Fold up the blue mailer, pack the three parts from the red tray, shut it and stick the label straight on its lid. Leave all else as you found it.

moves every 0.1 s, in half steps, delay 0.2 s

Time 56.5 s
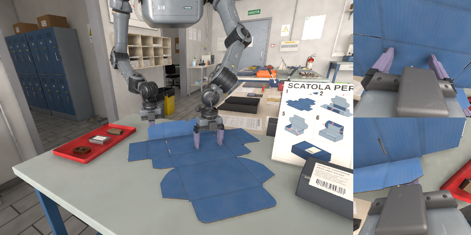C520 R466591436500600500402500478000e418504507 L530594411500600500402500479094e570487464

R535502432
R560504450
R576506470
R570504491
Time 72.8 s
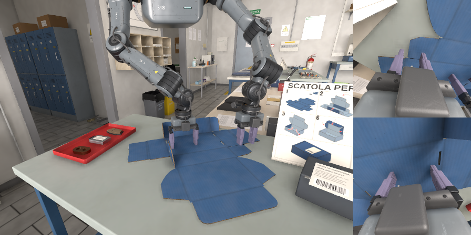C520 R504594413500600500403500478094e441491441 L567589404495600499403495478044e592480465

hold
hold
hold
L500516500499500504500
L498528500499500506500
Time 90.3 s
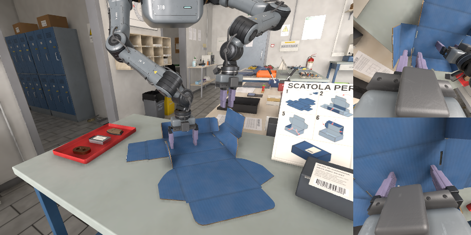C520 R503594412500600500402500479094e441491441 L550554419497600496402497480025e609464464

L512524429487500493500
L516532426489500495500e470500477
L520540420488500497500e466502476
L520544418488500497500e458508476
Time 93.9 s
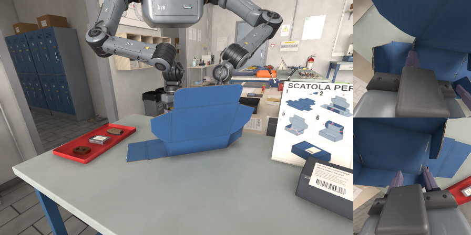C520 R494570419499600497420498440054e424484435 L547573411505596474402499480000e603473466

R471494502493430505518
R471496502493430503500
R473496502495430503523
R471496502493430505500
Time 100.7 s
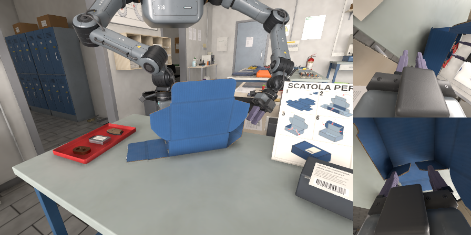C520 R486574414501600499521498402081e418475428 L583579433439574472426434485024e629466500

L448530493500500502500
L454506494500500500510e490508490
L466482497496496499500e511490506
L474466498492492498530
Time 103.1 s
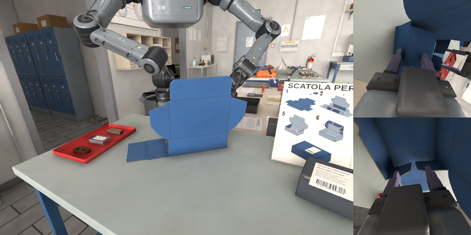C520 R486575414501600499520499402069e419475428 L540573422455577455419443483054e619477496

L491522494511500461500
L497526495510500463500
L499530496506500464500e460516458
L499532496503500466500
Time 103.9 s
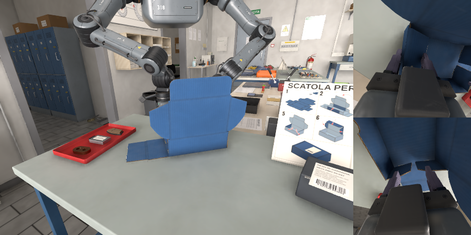C520 R486575414501600500520499402069e419475428 L540583419495592461403486479054e606483483

L514528501495500485500
L512520503495500493475
L514510503497500497500
L519504506497500497490
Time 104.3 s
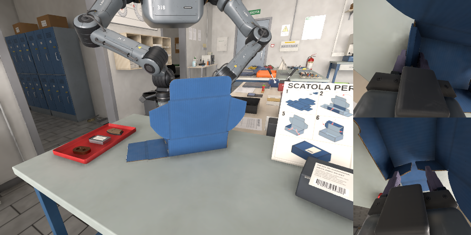C520 R486575414501600500521500402069e419475428 L543589419507591459402499480029e600486480

L515502505497498493490
L513500505499498496491
L511500505501498496491
L511500505501500496491
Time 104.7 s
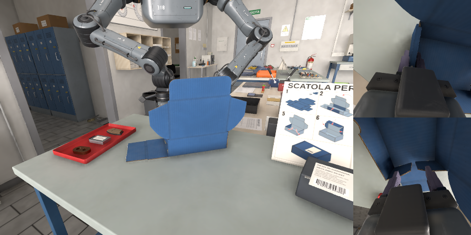C520 R486575414501600500521500402069e419476428 L544589419507590456402498480018e602485481

hold
L503500503500500500493
L503500503500500500493
L503500503500500500493
Le503494495
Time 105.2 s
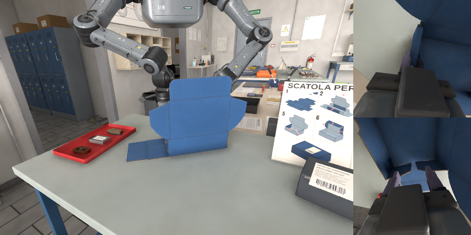C520 R486575414501600500521500402069e419475428 L545589419509590457402500480013e602485481

hold
hold
L503508503500500502507
L503516503
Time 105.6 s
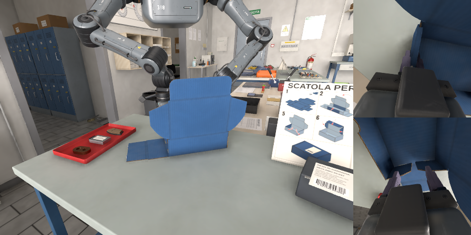C520 R486575414501600500521500402069e419475428 L545589419509590457402500480013e602485480

L503524503
L503532503
L503530505500500502507
L503528505500500500507
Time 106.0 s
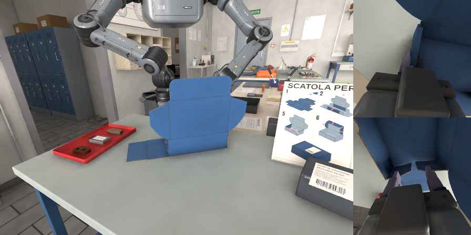C520 R486575414500600500521499402069e419475428 L545590419509590457402500480014e602485480

L503530505
L503530505
hold
hold
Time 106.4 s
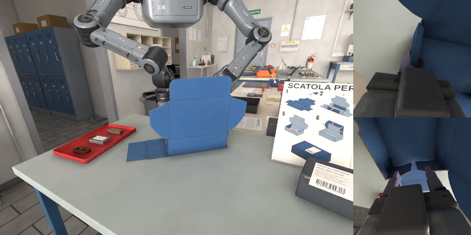C520 R486575414500600499521499402068e419475428 L545591419508590458402500480014e601486480

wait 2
L503524503498500500490
L503520503
L503518503
hold
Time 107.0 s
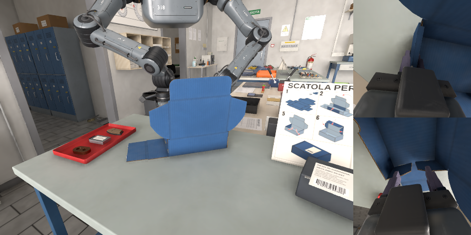C520 R486575414500600499521499402068e419475428 L545591419508590458402499480014e601486480

hold
hold
hold
R492504510
R488490510500502500482
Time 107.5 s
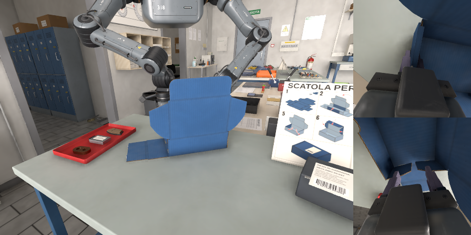C520 R486575414501600499521499402068e419475428 L545591419508590458402500480013e601486480

R471480504500516500500
R452476496500532500500
R442490495500544500500
R443504498500552500500
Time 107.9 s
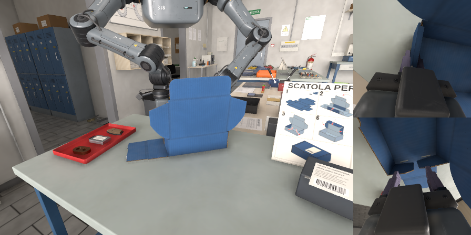C520 R481572415500600500512500401070e415475429 L545591419508590458402499480013e601486480

R445508498500556500500
R446508496500556500500e457494519
R444508496500556500500
R446510496502556500500
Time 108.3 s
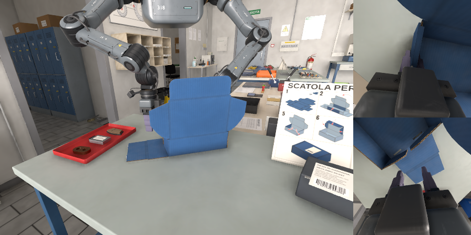C520 R469572414500600499472499404050e404474433 L545591419508590458402499480013e601486480

R451518489503560497500
R460526479503564495500
R460530477503568495500
R462532475504568493500
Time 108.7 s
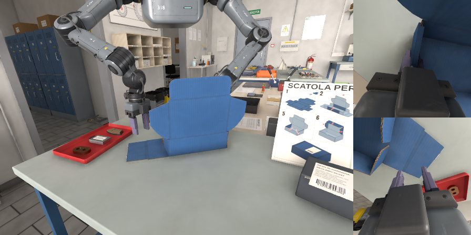C520 R457575412502600501433501426050e396473438 L545591419508590458402499480013e601486480

R460532475506568493500
R464532476503562495500
R477542485501538496500
R489552495
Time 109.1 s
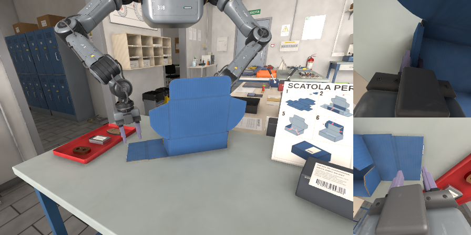C520 R449582406507600502405507470050e392476443 L545591419508590458402499480013e601486480

R500544502e521512496
R502532502
R506518499
R513512505
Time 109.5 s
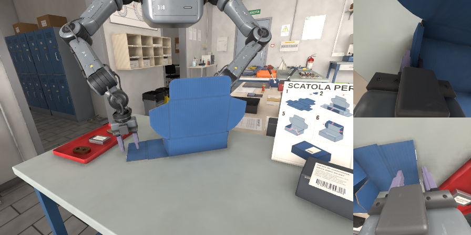C520 R447592405508600501402509480050e395479444 L545591419508590458402499480013e601486480

R515506505
R513504505
R515504505500500500500
R515504505
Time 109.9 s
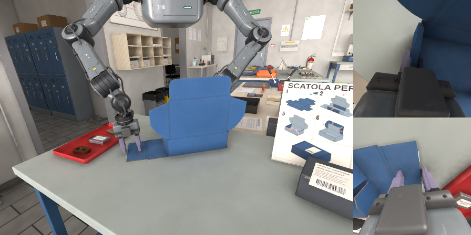C520 R449594405508600501402508480051e398480444 L545591419508590458402500480013e601486480

R511498505501500496500
R509494504502500490500
R509488504503500486500
R509482504503500484500
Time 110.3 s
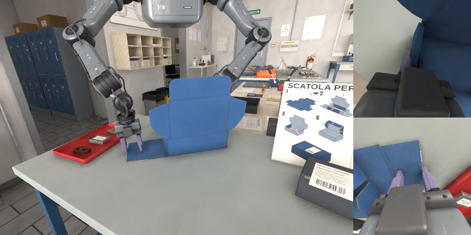C520 R450593405508600501402508480051e398481444 L545591419508590458402500480013e601486480

R509474504503500484500
R514468503503498484500
R520460504503498488500
R527454508502500492500
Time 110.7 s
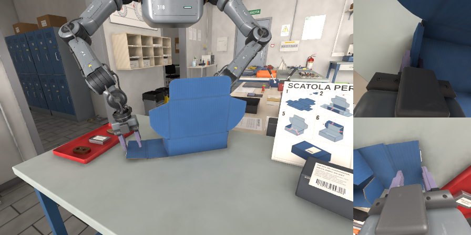C520 R450589405517599503403517481051e394479445 L545591419508590458402500480013e601486480

R535456510
R539460511500500498500
R525466508
R500478502501498496500
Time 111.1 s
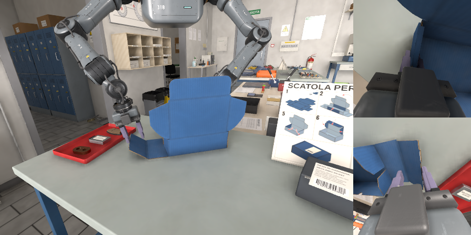C520 R455579406520598504404520481051e391476445 L545591419508590458402500480013e601486480

R470510495501498494500
R455542492501500494500
R461556493
R478554497500500498500
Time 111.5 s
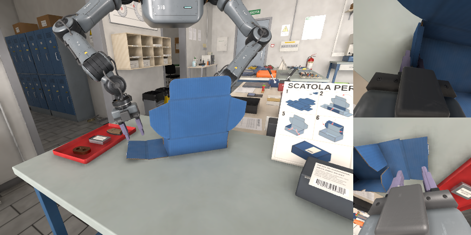C520 R453579406522597505405523480050e389474446 L545591419508590458402499480013e601486480

R492534500
hold
hold
hold
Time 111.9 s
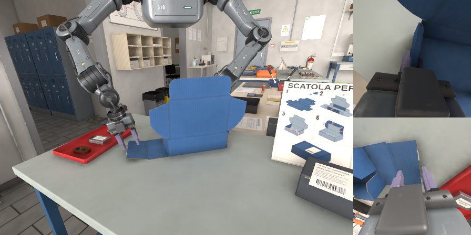C520 R448588405524597505405524480050e391477447 L545591419508590458402499480013e601486480

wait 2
R502516502500500502500
R505530503499500504500
R511522505e516508493
R512506503
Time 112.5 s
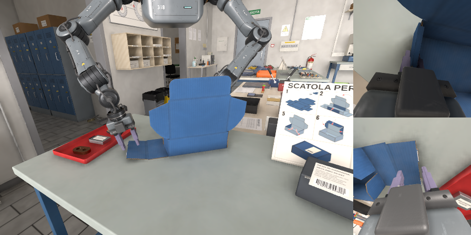C520 R448589405523597505405523480050e392478447 L545591419508590458402500480013e601486480

R512488503501500494500
R511478506502500490500
R515468507
R521464509500500500500
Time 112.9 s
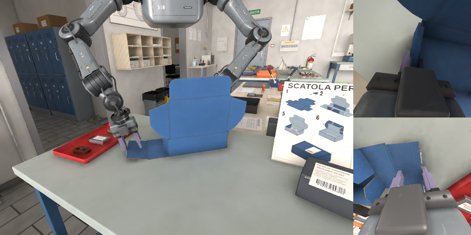C520 R451591405523597505405524480051e393479446 L545591419508590458402500480013e601486480

R529464508498500508500
R539466511499500514500
R548470513498500520500
R552476514495500523485
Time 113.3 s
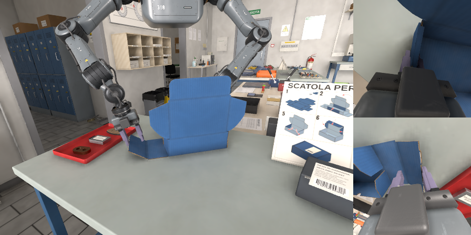C520 R454583406522597504405523481051e391477446 L545591419508590458402500480013e601486480

R546492512496500520500
R539504509497498514480
R537508510498498508500
R539508511500500502478
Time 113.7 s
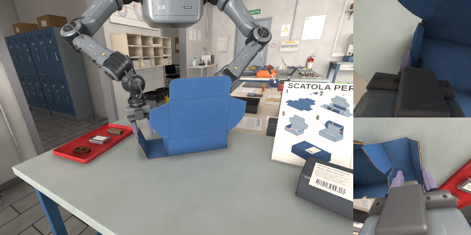C520 R464578408507600501402507481050e399479441 L545591419508590458402500480013e601486480

R539514511
R529518508502500500493
R492508500e497496495
R457494492500500500488
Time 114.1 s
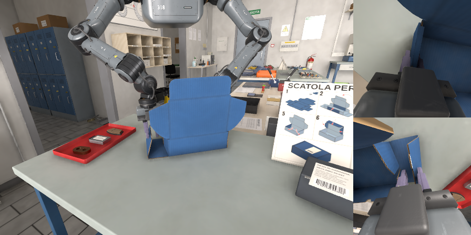C520 R472580410503600500402503480029e407482440 L545591419508590458402499480013e601486480

R445492490499500504500
R461498493499500506495
R480500498499500504490
hold
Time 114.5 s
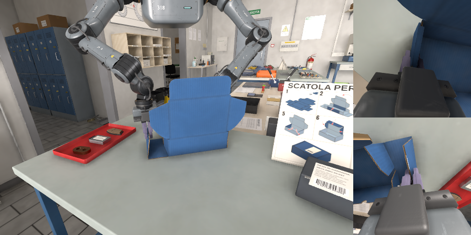C520 R465580408502600500402502480010e404481440 L545591419508590458402500480013e601486480

R496502501
hold
hold
R496488501
R496474501
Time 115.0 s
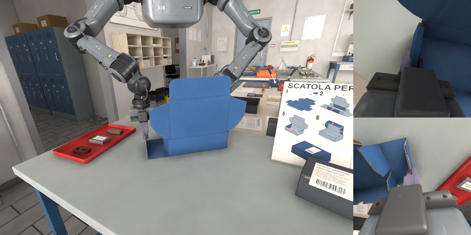C520 R463580408500600500402500480002e402480440 L545591419508590458402499480013e601486480

R500468502
R505464503
R516458503
R525454506e512490484
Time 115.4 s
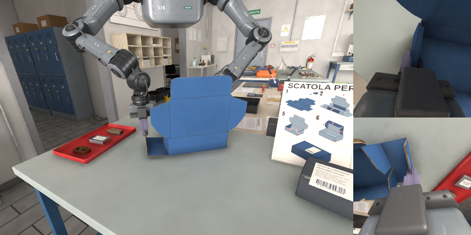C520 R464575408501600500402501480002e401479439 L545591419507590458402499480013e601486480

R539454509e519482471
R551460511e527474461
R555470512e531476464
R549478511498498498520e529482472
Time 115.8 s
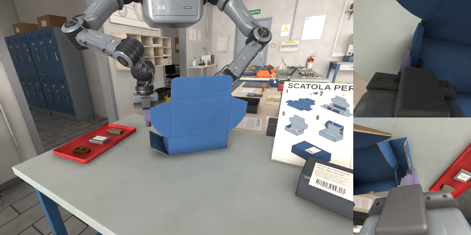C520 R469566409499600500402499480002e404476435 L545591419507590458402499480013e601486480

R531488509e516490483
hold
hold
hold
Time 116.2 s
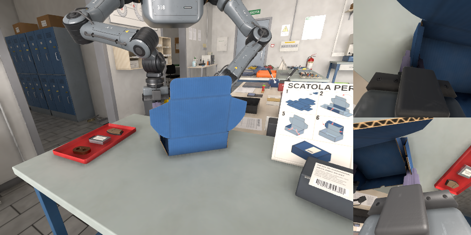C520 R478561411498600500402498480002e411472429 L545591419508590458402499480013e601486480

R500500500500500498500
R498496500
R490472498501500496500e477474491
R482452496502500492500e463450482
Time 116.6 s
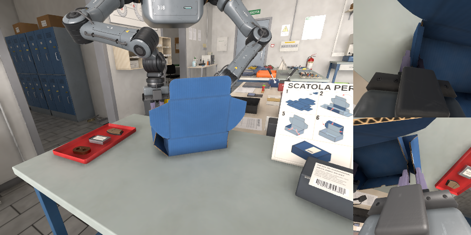C520 R478561411499600500402499480022e410472429 L545591419508590458402499480013e601486480

R484464497e472462488
R493488503500500498503
hold
hold
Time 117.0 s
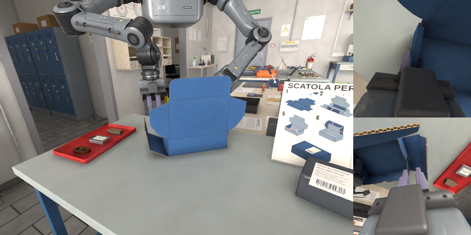C520 R475553410503600500402503480022e405465426 L545591419508590458402500480013e601486480

hold
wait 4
R500502502
hold
hold
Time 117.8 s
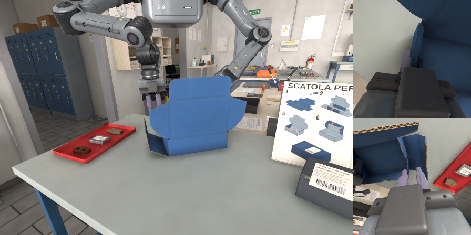C520 R475553411503600500402503480025e404465426 L545591419508590458402499480013e601486480

hold
R472506496497502487497
R443512491493502474500
R426516490492502470500
R433514487490504469500
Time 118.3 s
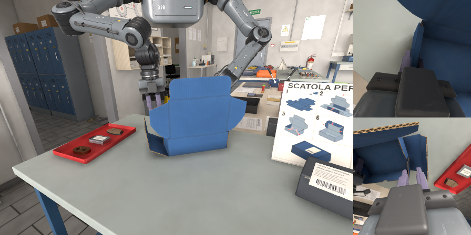C520 R474554410507600499402507480025e400465428 L545591419508590458402499480013e600486480

R434512485490504469500
R434514485490502469500
R441532487495502468500
R449550491501502467500
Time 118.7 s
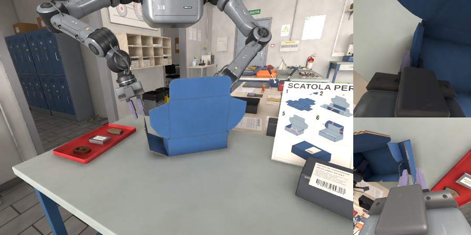C520 R459557408529596493405527482022e378459443 L545591419508590458402499480013e601486480

R453558492505500466500
R457558492507500469503e505518507
R474558496506500473500
R496556499505498477500
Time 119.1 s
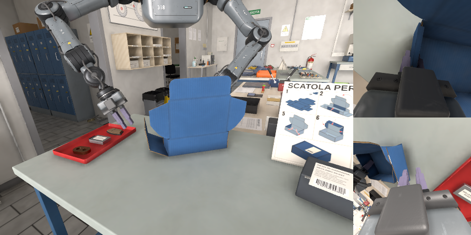C520 R448566405551586493414549483022e372459452 L545591419508591458402499480013e601486480

R505558505507498479500
R509556504509498479500
R527554506505498487500
R545550510501500494500
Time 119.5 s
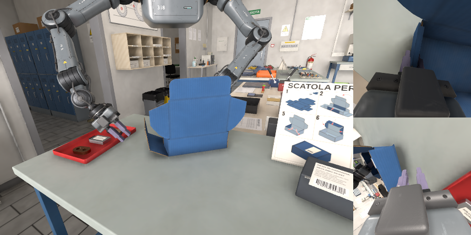C520 R445579405566575498426565485025e378467451 L545591419508591459402499480013e601486480

R550530513
R543506511500500500509
R533480507496504499500
R525464508492508498529
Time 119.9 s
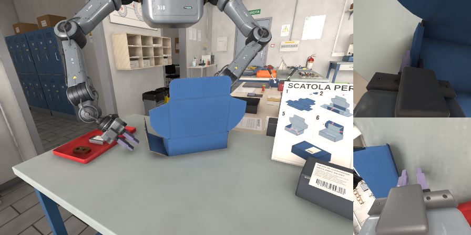C520 R454589407571570500431571486025e388477449 L545591419508591459402499480013e601486480

R525464510492510498500
R533466507490510498500e476488517
R549468511490510498500e485494513
R562470514490510498500
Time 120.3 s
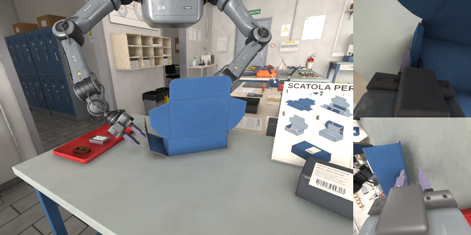C520 R460583408572569494431571486040e383475453 L545591419508591459402500480013e601486480

R570478516490510498500
R570486516492508498500
R561484513494504499500
R547480508
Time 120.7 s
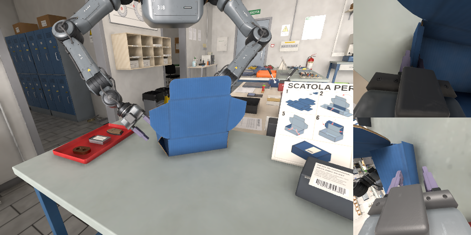C520 R473577410572567483430570486054e381475456 L545591419508591459402500480013e601486480

R534484503
R530492503
R520500500498500510500
R513504499496500520500
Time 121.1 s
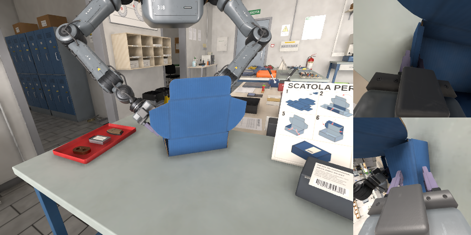C520 R484573412572567479430570486054e384478456 L545591419508591459402500480013e601486480

R508506500497500524500
R508508500494500525500e517502479
R509512498493500531500
R509518496492500537500
